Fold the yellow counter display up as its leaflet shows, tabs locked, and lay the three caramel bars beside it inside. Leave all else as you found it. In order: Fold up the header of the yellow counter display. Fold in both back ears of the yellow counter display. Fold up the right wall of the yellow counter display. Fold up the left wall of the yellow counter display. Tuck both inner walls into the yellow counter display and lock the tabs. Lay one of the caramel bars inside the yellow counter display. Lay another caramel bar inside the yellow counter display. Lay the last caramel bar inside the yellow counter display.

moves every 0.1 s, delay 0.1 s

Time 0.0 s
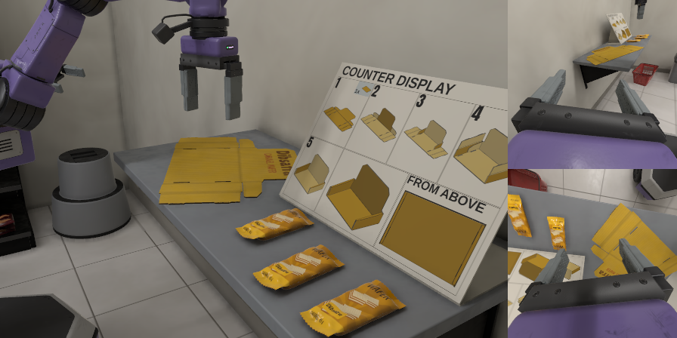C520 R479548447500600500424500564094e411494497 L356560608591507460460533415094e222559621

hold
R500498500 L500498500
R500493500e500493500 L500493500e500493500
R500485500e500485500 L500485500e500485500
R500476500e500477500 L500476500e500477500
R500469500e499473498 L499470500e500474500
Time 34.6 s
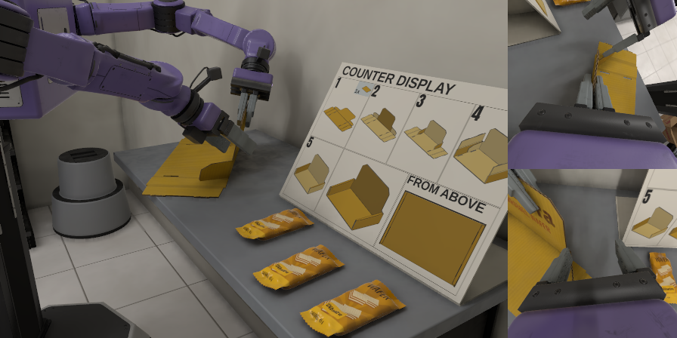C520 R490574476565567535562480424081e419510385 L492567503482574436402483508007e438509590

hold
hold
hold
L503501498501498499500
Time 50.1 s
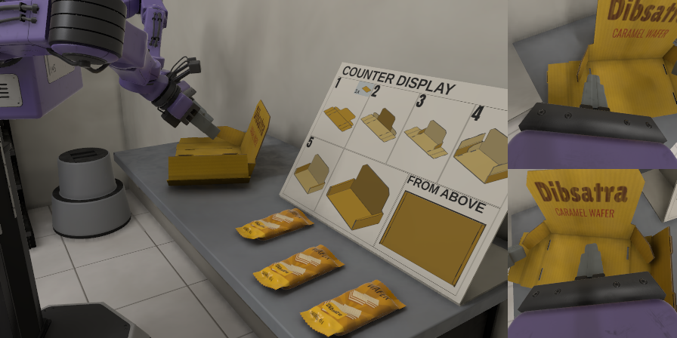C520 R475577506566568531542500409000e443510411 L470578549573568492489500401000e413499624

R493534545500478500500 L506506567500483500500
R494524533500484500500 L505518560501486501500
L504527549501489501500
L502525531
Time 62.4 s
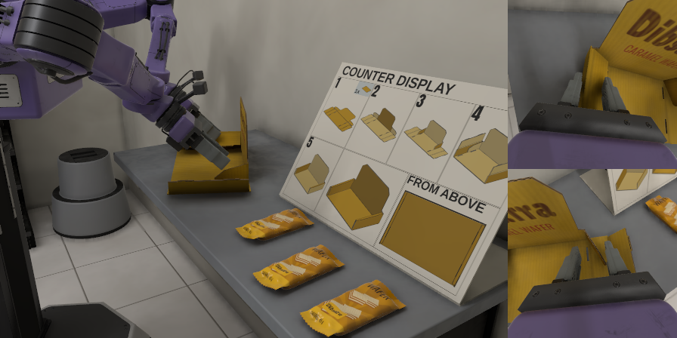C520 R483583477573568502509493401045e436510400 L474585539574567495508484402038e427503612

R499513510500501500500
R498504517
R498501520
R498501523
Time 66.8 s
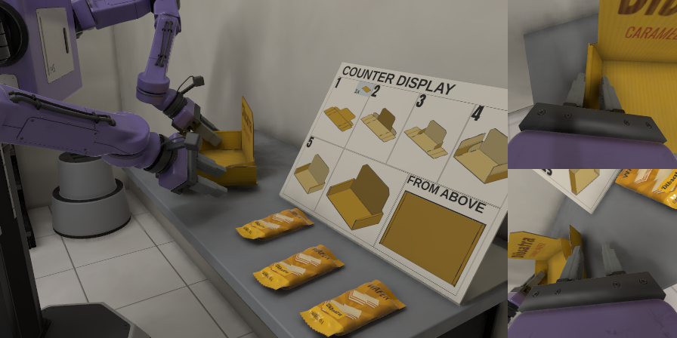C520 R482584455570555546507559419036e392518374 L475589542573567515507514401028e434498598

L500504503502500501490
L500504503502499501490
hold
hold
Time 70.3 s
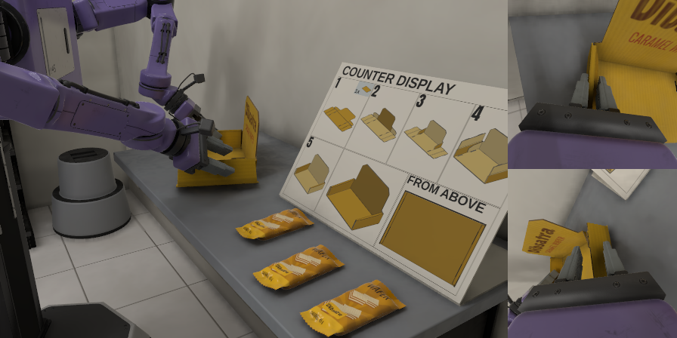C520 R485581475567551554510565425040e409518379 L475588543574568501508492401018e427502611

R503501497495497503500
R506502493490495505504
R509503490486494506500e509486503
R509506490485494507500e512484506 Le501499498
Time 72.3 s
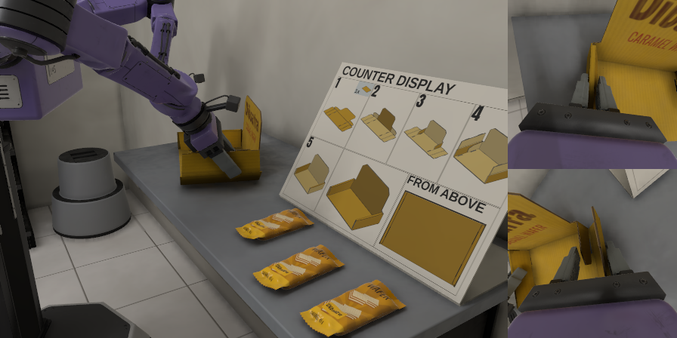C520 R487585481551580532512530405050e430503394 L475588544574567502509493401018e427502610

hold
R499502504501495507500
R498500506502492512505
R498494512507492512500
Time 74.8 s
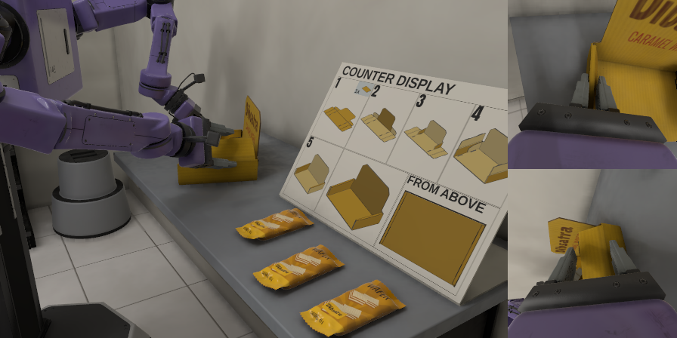C520 R485577485564534569508587450062e408528381 L475588543574568501508493401018e427502610

R501503501495500499500
R501501504488500498500
R501501505483500497500
R500501506478500497500
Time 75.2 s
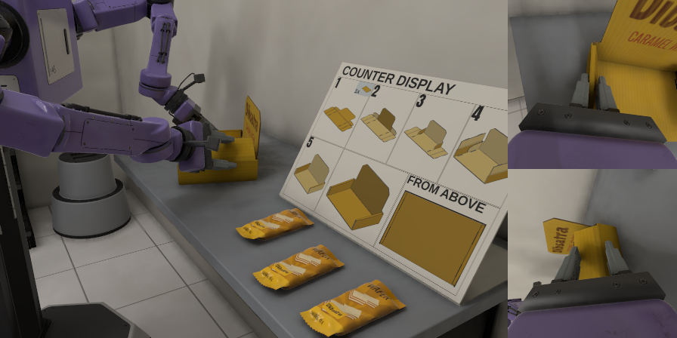C520 R485579484564536568508584447048e409528381 L475588543574568501508493401018e427502610

R499502505476500497500
R499503505476500497500
R499504505476500497500
R500505503477500497500
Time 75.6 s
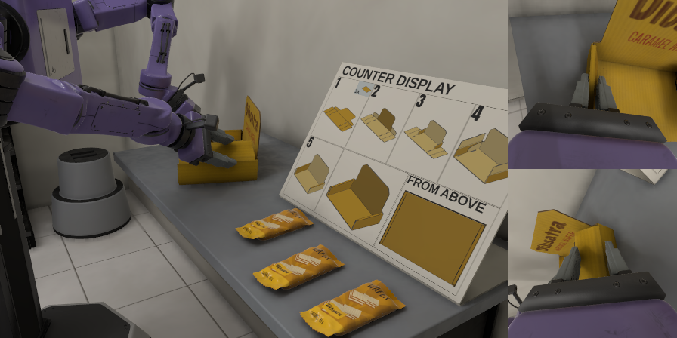C520 R485579486566550556511567427047e416522383 L475588543574568501508493401018e427502610

R499505502478500497500
R497507500480500498500
R495508498483500498500
R496509498486500499500
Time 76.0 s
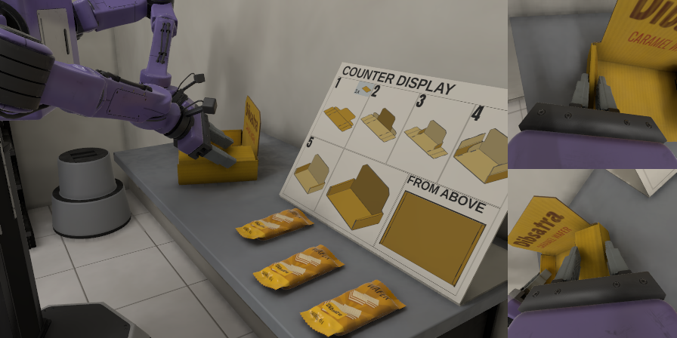C520 R485581487568560542513546412047e424519388 L475588543574568501508493401018e427502610

R498510499489500498500
R500510501489500499500
R501510502489501498491
R501510502486501498500
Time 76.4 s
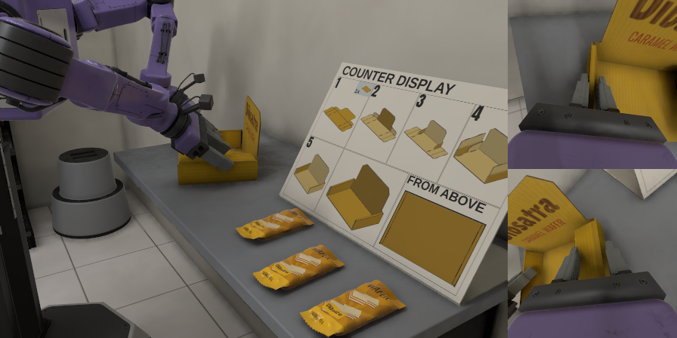C520 R483584487569565532514531406047e430518393 L475588543574568501508493401018e427502610

R500509501485501498500
R500507500488500499500
hold
R501504499498500500497
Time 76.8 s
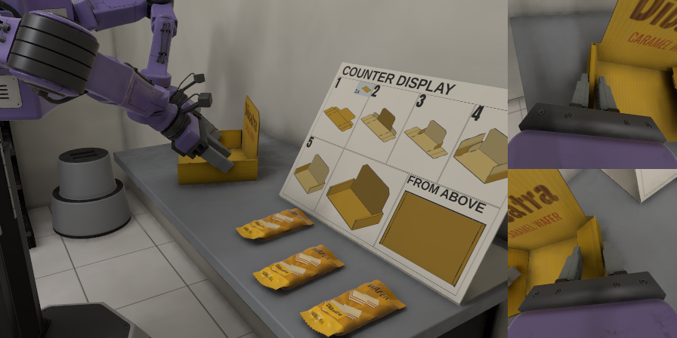C520 R483586487571567522514516402039e435516399 L475588543574568501508493401018e427502610

R501502499500500500503
hold
R501502499500500501496
hold
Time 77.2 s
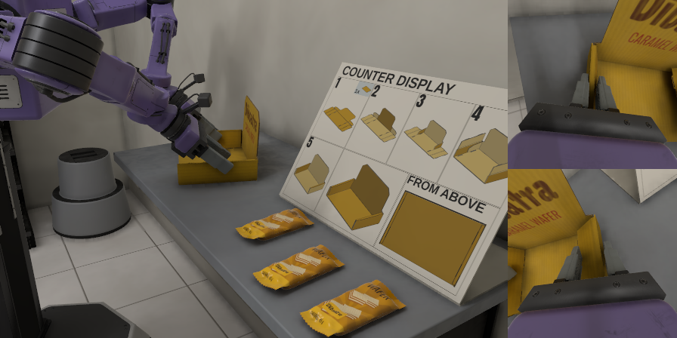C520 R483586487571567522515516402042e435516399 L475588543574568501508493401017e427502610

hold
hold
R501505498492500499500 L501501498504497501514
R501507496484500498490 L502501496507493502511
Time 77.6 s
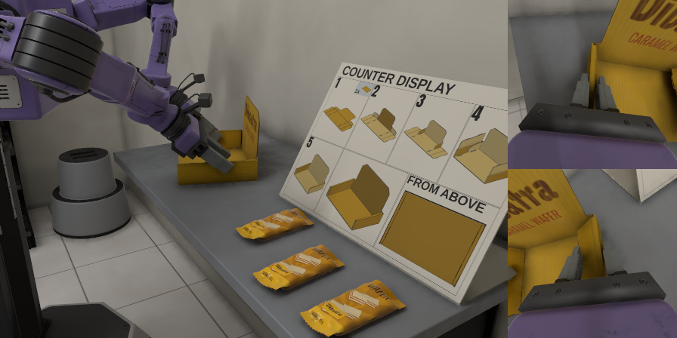C520 R483586487571567522515516402039e435516399 L475588543574567501508493401017e427502610

R501509495479500497500 L501502497513493502500
R501508495478501497496 L501503501517496503500
R501507496480501497500 L500503503519499503500
R501505497482501498500 L500502503517500503500
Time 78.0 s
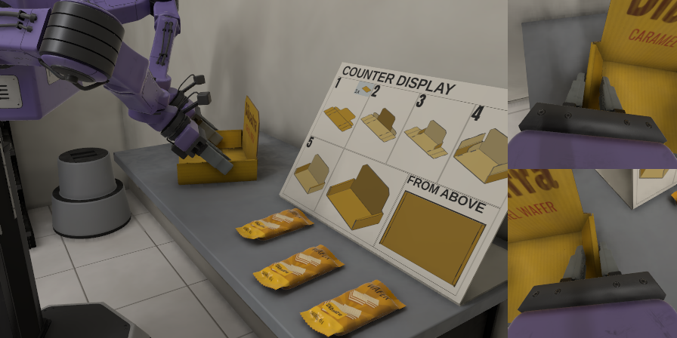C520 R483588485574567504515490402029e442512409 L475589543571568517514510402029e433499599

R501505496490500499500 L500502504509500501500
R501505495498500501500 L500503504501499500500
R501505494502501501500 L500503505
hold
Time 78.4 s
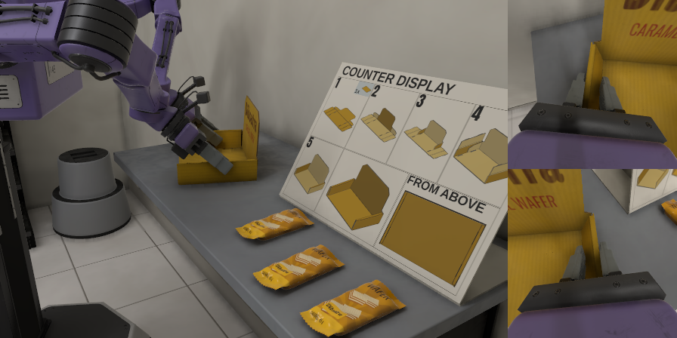C520 R484588485575566501515484403030e444511412 L475589544571567521514516402030e434498595

R501505495500501501490 L500503503500499501470
R501505495499501501470
hold
hold
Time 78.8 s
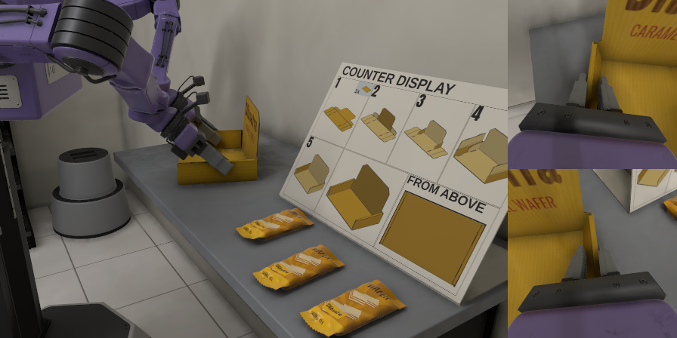C520 R483588485575566503516487402024e443512409 L475589544572567519513513402022e434498597

hold
hold
hold
hold
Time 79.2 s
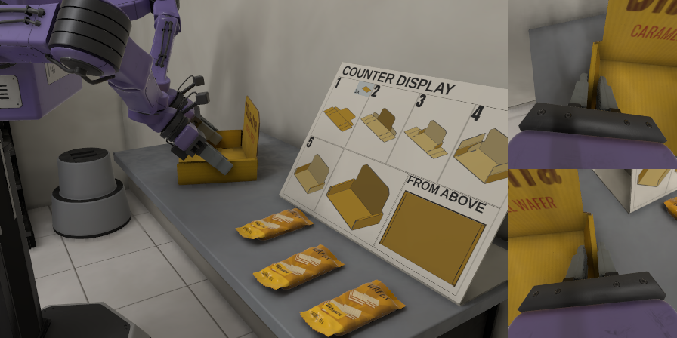C520 R484588485575566504516487402023e443512409 L475589544572567518513513402020e434498598

hold
hold
hold
hold
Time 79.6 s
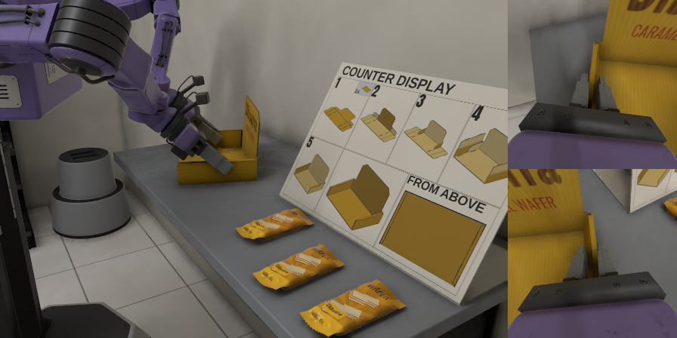C520 R484588485575566504516487402023e443512409 L475589544572567519513513402018e434498598

hold
hold
R501502496503502503500 L501501501497498501500
R501500495508502504500 L501499501490499499500
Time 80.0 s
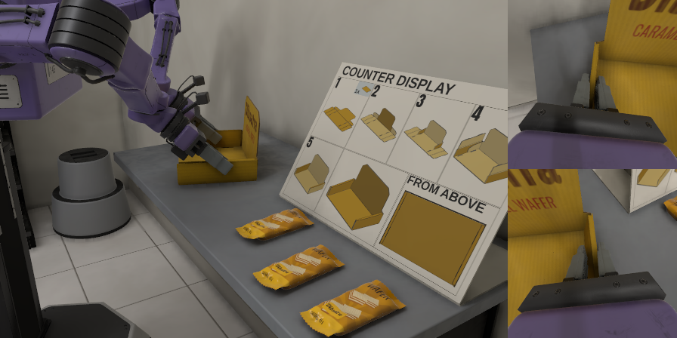C520 R483588485575566503516487402023e442512409 L475589544572567519513514402015e434498598

R501499495513502504500 L501498501485499498500
R501499496514502504500 L501498502485499497500
R501499498510502502500 L500498503489498498500
hold
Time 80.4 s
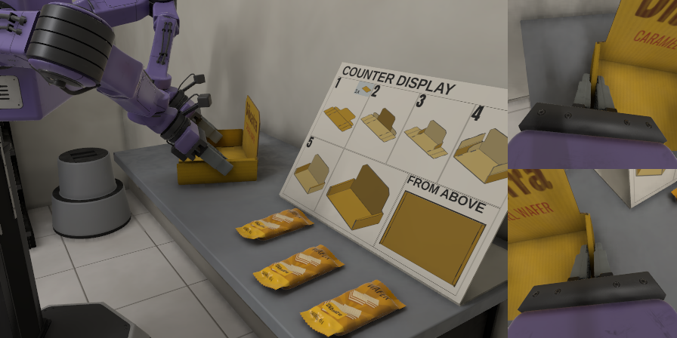C520 R484588484572568514515504401013e437514401 L475588544573568508514497401013e429501607

hold
hold
hold
L499501503
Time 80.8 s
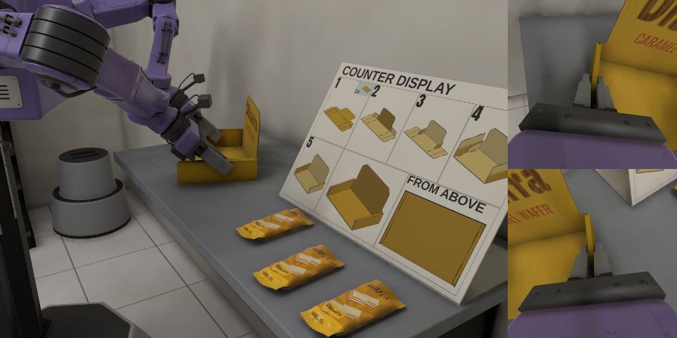C520 R484588484572568514515505401013e437515400 L475588544573568508515495401013e429501607

hold
R501501497499500500500 L499501502501500500500
R501501499494500499500 L500500501505501501500
R501501500489500498500 L500500500511501502500
R501501500484500498500 L500500501516501503500
R501501500481500497500e519491530 L500501501519500503500
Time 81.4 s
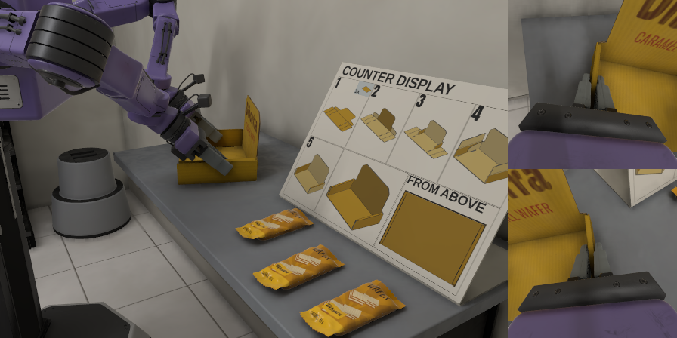C520 R484588484573568511515499401013e438514403 L475588544573568511515500401013e430500605

R500502500480501497500 L500501501521500503500
R500502500479501497500 L500501500521499504500
R500502500478502497500 L500500500522498504500
R500502500479502497500 L500500500521498504500
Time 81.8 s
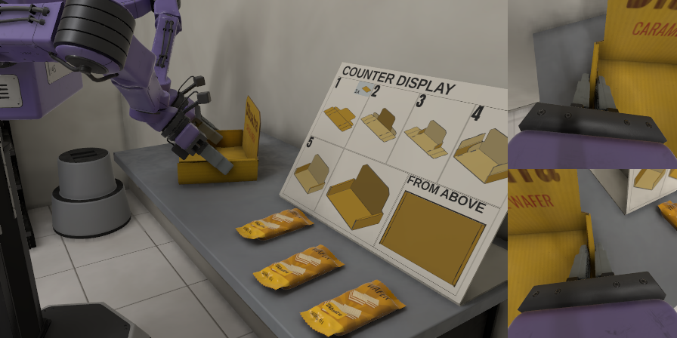C520 R484588483575566497515479404016e444510412 L475589545571566524513521403016e435497594

R500502500484502498500 L500501500516498503500
hold
hold
hold
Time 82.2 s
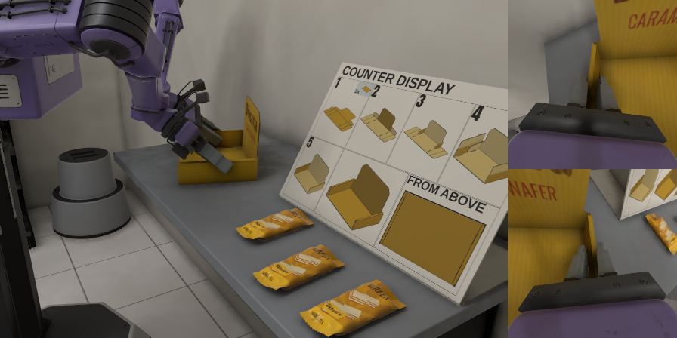C520 R484588483577562486514462409021e448507422 L475588545570562535512538408021e437495585

R500502500497502501513 L500501500503498502512
hold
hold
hold
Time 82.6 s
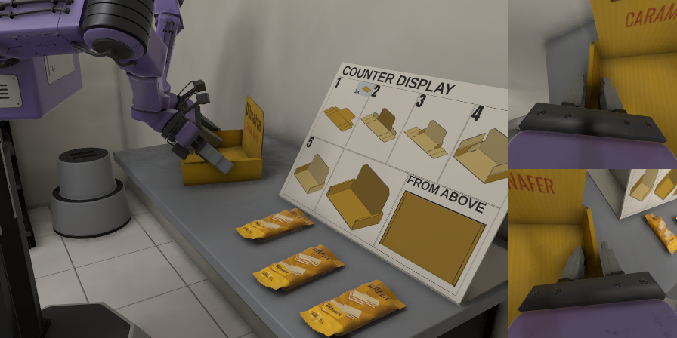C520 R484589483577562484514460409034e449507423 L475589545569562536512539409033e437495584

R499498500501500500500 L500498500500499500500
R499490501508500501500 L500490500493499499500
R500479501515500503500 L500479500485499497500
R500469499521500504500 L500470501479500496500
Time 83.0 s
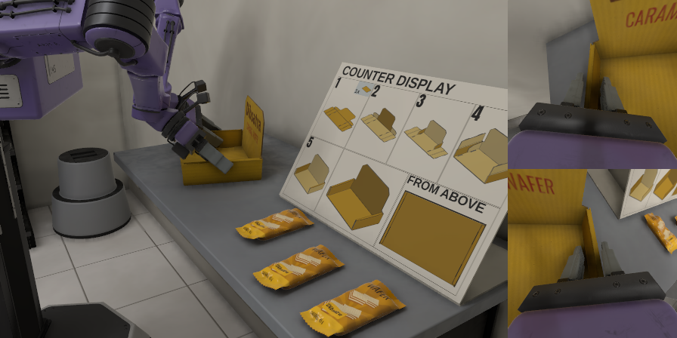C520 R484588483576563485514461409034e448507422 L475588545568563537513539409033e437495584

R500467496523500504500 L499467503477500496500
R501478491524500503500 L498478509476500496500
R503492487522500503500 L498491513478500497500
R502506488516500502500 L498506512484500498500
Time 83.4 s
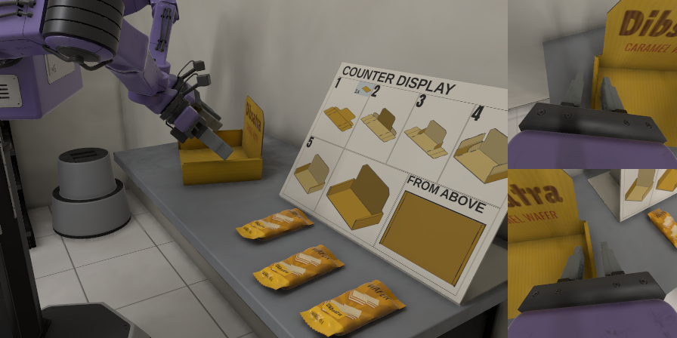C520 R484578482573568504515489402034e437508401 L475578546571568518515511402033e427493607

R501512493 L499512507
R500514497 L500514502
R500513499 L500513500
R500511499 L500511501
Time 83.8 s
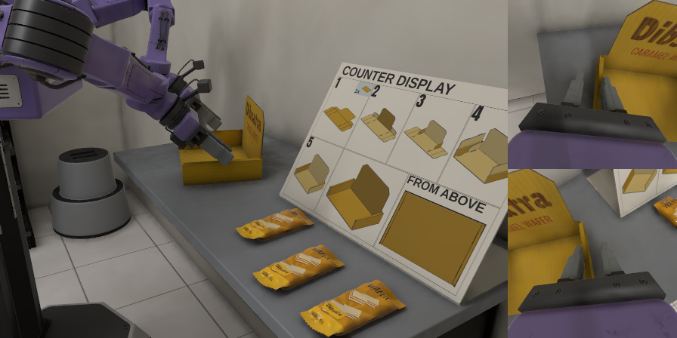C520 R484580480573568511515500401034e433511397 L474580548572568511515500401033e425496612

hold
L502510502
L502510502501500502500
hold
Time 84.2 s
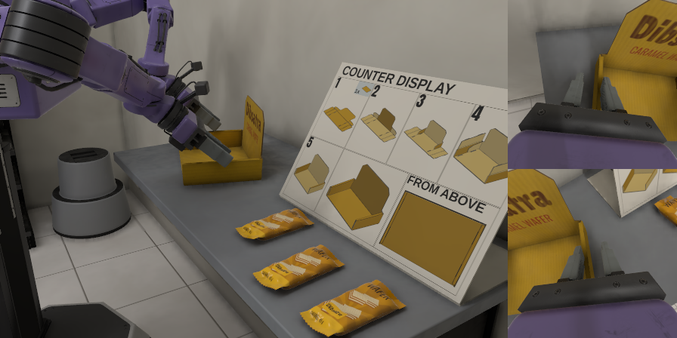C520 R484581480574566512515501401034e433512397 L474581548574567510515499401033e425497612

R502509499
hold
R503507497498500503504 L501507504
R506495490498499502500 L499495509
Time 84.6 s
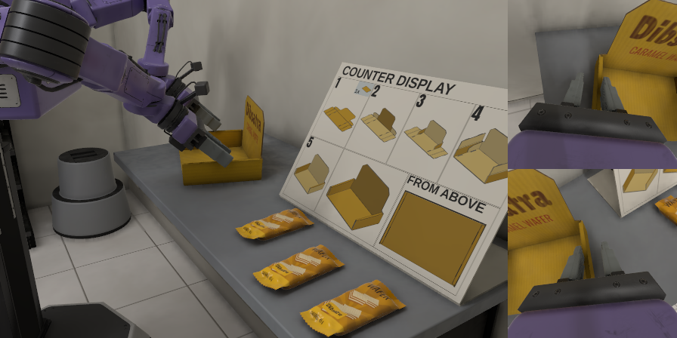C520 R484581480574566512515501401034e433512396 L474581548574566509514498401034e425497612

R512480480498497501508 L496482517502499503500
R517475463499495500500 L491475530502498502500
R520482449499492500510 L484474541501498501500e454486538
R523493439500491500500 L480481552500497505500
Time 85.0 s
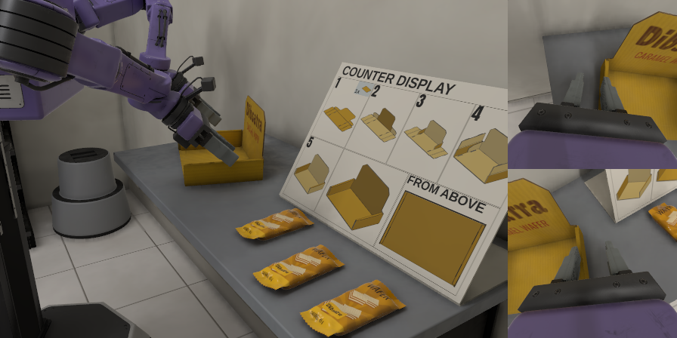C520 R487577474572568513518500402048e427510391 L473577553572568511515500401033e420494617

R526498436500490500510 L481487552499497510500
R527500435500490500500 L488493538498498510500
R528499435500490500510 L493497519499499506500
R527499435500490500500
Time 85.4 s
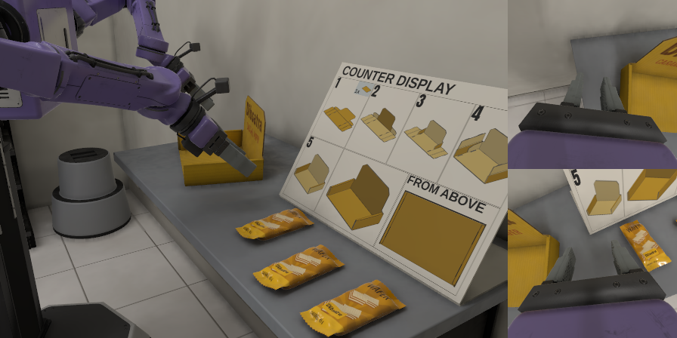C520 R495575454570568521529500404068e407513379 L467571569567574512518500402033e400494631

R527502437500490500504
R525513449500492500500 L501500500
R521523464500494499500
R514522481
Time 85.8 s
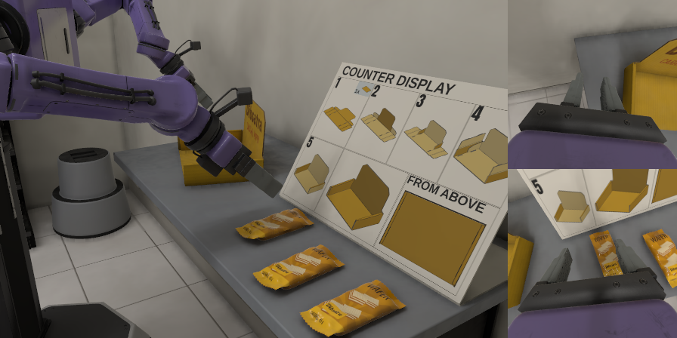C520 R505577431567568530540500409082e399515376 L467571570565575512518500402033e398494632

hold
R502504497
hold
hold
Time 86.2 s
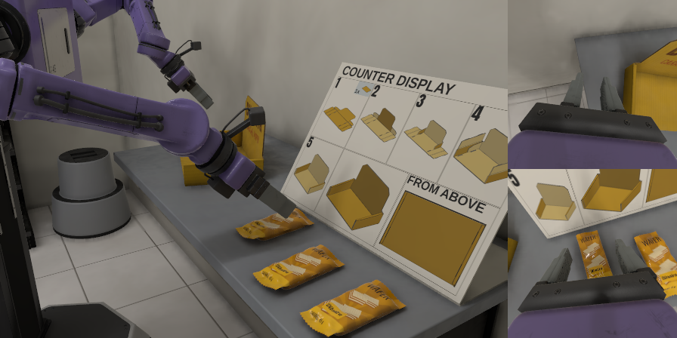C520 R508582427567568531542500409082e400515376 L467571571565575512518500402033e398494632

hold
hold
R500500501
hold
hold
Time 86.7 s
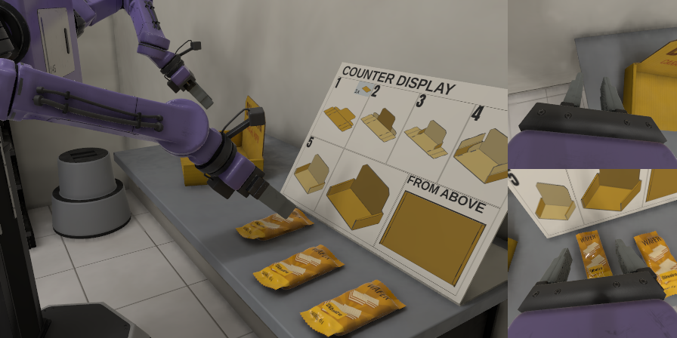C520 R507582427567568531542500409082e400515376 L467571571565575512518500402033e398494632

R500500501
hold
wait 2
R502505502500494501500
R504509504500489500500
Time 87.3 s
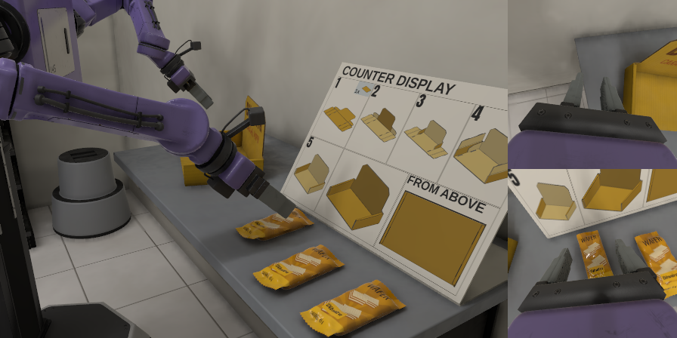C520 R507582428566568532543500410082e401515376 L467571571565575512518500402033e398494632

R506514504500487500500
R506517504500489499500
R505520503500493500500
R503521503
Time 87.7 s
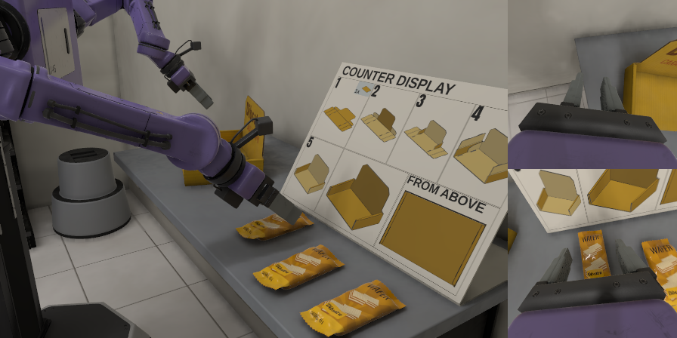C520 R509588429561568540555500416082e406514378 L467571571565575512518500402033e398494632

R502516501
hold
hold
R500499500500500500467
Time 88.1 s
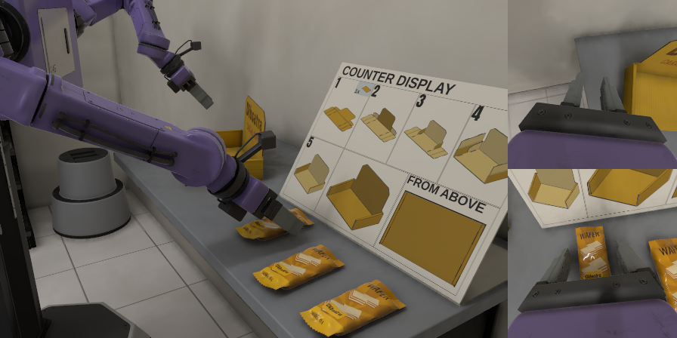C520 R510592430561568541556500417082e408515379 L467571571565575512518500402033e398494632

hold
R500500500
hold
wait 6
R497487505500501500500
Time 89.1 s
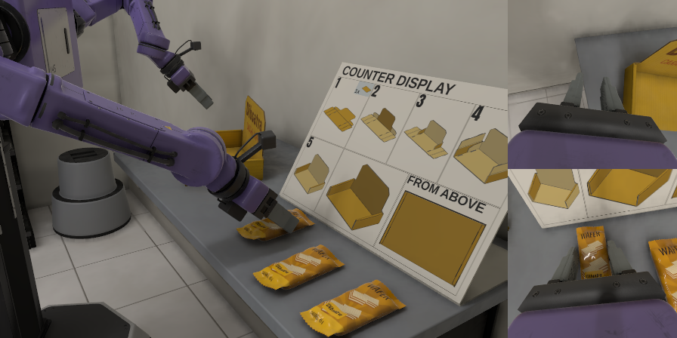C520 R510592430561568541556500417055e408515379 L467571571565575512518500402033e398494632

R493475512500502500500
R484470528500504499500
R474474543501506499500
R467480555501507499500
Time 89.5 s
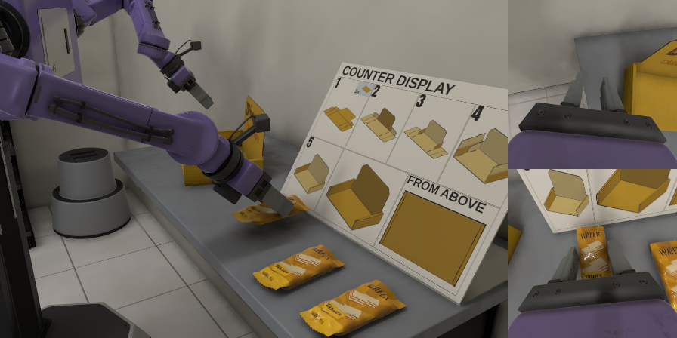C520 R506584437562568538553500415055e404513378 L467571571565575512518500402033e398494632

R466481558502508499500e500503499
R466482559501508499500e508502503 Le500502500
R466483559501508499500
R467484561501508499500
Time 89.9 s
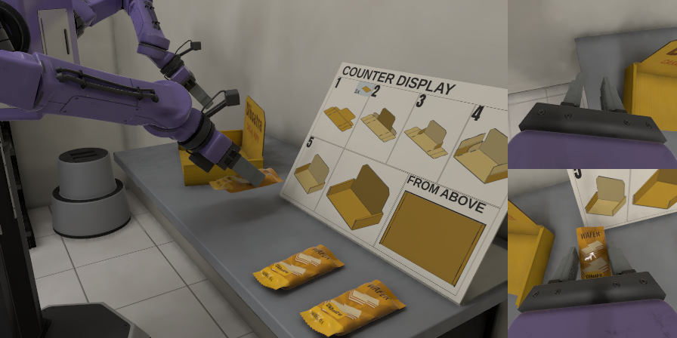C520 R495578454566567534545500411055e404514378 L467571571565575512518500402033e398494633

R469487561501508500500
R471489563501508500500
R473492564500508501500
R475494566500508500500
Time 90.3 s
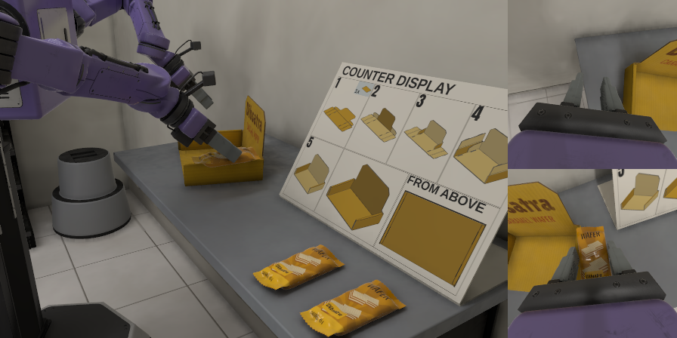C520 R485574475569567528537501407055e416512383 L467571571565575512518500402033e398494633

R478496567500507501500
R481498568500507500500
R484500569499507501500
R487501569499506501500
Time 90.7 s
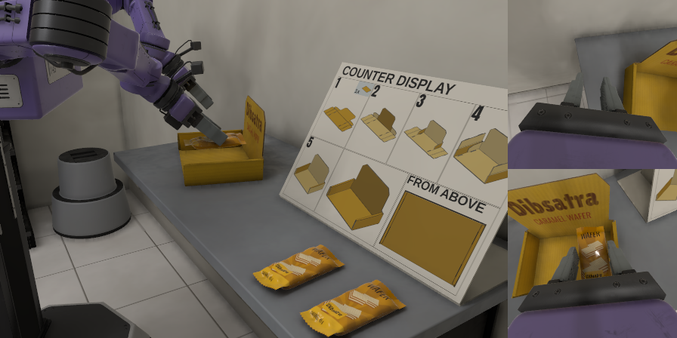C520 R478573497571567522528501404055e438508403 L467571571565575512518500402033e398494633

R489502570499506501500
R490505570500505501500
R491506567500505500500
R493505547
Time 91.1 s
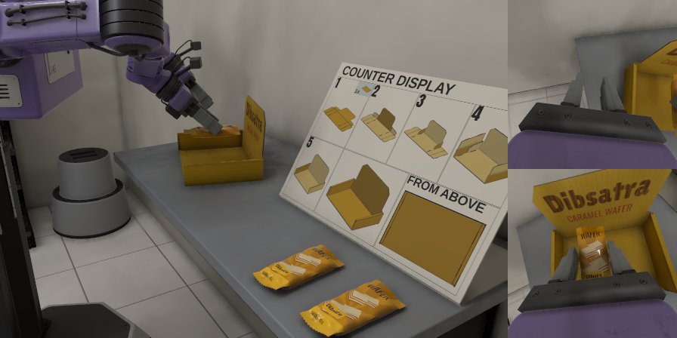C520 R475574521571568515521500402055e451507432 L467571571565575512518500402033e398494633

R496502525
R499500506500500500500
hold
hold
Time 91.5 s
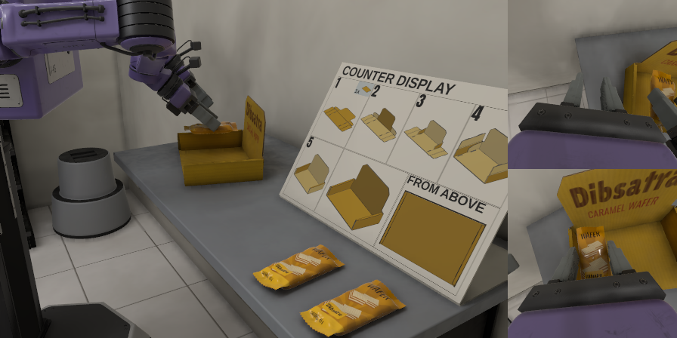C520 R474575530572568514519500402055e453509446 L467571571565575512518500402033e398494633

R501514499
R502527499500499500500e501519500
R502537498
R502536498
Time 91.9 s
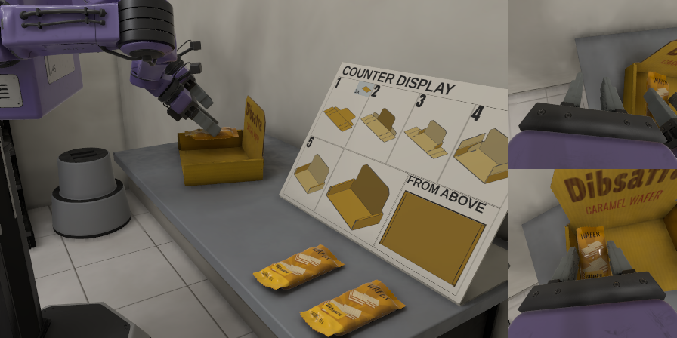C520 R474580530572568514519500402055e453511446 L467571571565575512518500402033e398494633

R500530498500499500500
R500522500500499500514
R499512500500499500508
R500506500
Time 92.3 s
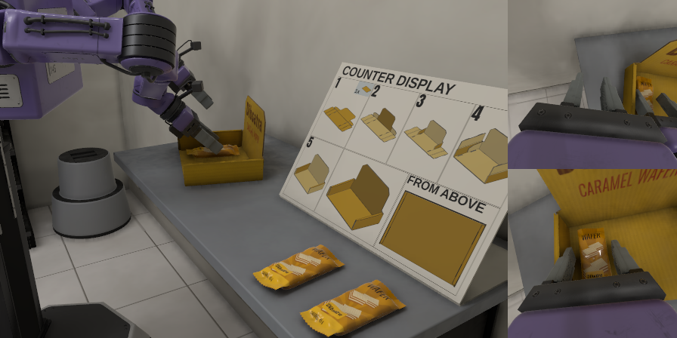C520 R474590530572568515520500402063e453518447 L467571571565575512518500402033e398494633

hold
hold
hold
R500478499
R501459496
